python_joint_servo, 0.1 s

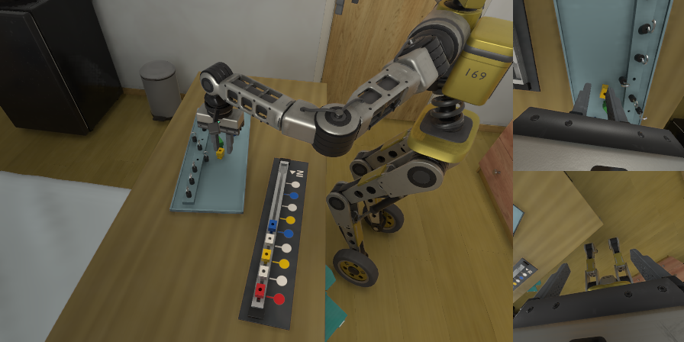R joints 123 18 -87 98 -57 98 -97, 341 -16 300, 0 0 -100, 0 -100 0, 110. L joints 46 76 -40 81 -101 95 -70, 408 528 65, 0 1 -100, 94 33 0, 28. Torso joints 367. Base. Camera -30 984 641, 39 -56 -73, -81 -59 1
right.servo_j([2.150, 0.318, -1.522, 1.718, -0.989, 1.704, -1.687])
right.gripper.move(0.110)
left.servo_j([0.800, 1.332, -0.705, 1.420, -1.756, 1.653, -1.230])
left.gripper.move(0.028)
torso.move(0.367)
base.move(0.000, 0.000, 0.000)

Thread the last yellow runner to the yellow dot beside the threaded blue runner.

right.servo_j([2.151, 0.318, -1.521, 1.717, -0.987, 1.705, -1.687])
left.servo_j([0.844, 1.249, -0.712, 1.367, -1.818, 1.678, -1.233])
